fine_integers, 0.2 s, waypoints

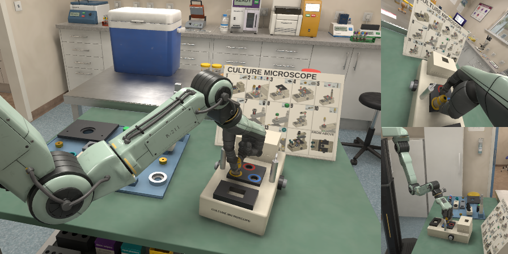R 442 -513 120, -1 -1 -100, 58 -82 0, 6, tips 12 38 149, 28 72 151, 8 54 84, -14 50 74. Camera -233 -367 561, 89 -2 -45, -1 -100 3
44214,-51298,11982,29899,9505,-123,634,1215,3773,14917,2765,7229,15079,815,5405,8398,-1421,5050,7415

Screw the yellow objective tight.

44214,-51263,12009,29900,9501,-122,0,2172,4379,14710,2315,6576,14776,814,5400,8359,-1420,5047,7381
